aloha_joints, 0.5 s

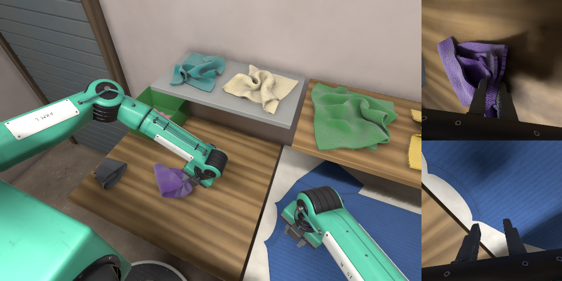R joints 69 86 -86 122 -101 76 -115, 415 -455 130, 0 -1 -100, -47 -88 1, 36. L joints 84 -10 -119 75 89 -95 87, 499 -53 47, 0 54 -84, 0 -84 -54, 16. Torso joints 689. Base. Camera 119 -328 808, 60 27 -75, 41 -91 -1
[1.463, -0.179, -2.069, 1.310, 1.557, -1.653, 1.520, 0.14, 1.199, 1.508, -1.505, 2.125, -1.767, 1.332, -2.011, 0.32, 0.689, 0.000, 0.000, 0.000]

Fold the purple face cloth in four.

[1.451, -0.195, -2.074, 1.284, 1.554, -1.657, 1.513, 0.08, 1.199, 1.508, -1.505, 2.125, -1.766, 1.332, -2.011, 0.32, 0.689, 0.000, 0.000, 0.000]
